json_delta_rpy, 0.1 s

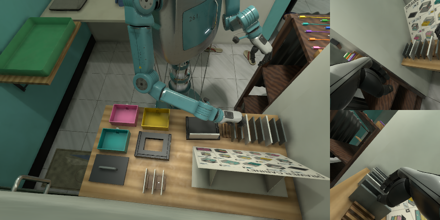R 525 -109 96, 29 28 -92, 65 65 40, 16, tips 15 31 124, 21 62 125, 4 62 126. L 391 152 227, 8 7 -99, -96 -25 -9, 16, tips 15 -31 124, 21 -62 125, 4 -62 125. Base. Camera 601 -555 878, -40 26 -88, 63 77 -6

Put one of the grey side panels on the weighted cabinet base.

{"right": {"position": {"x": -1.1, "y": -0.5, "z": -6.5}, "rotation": {"roll": -0.2, "pitch": 0.5, "yaw": 0.5}}}
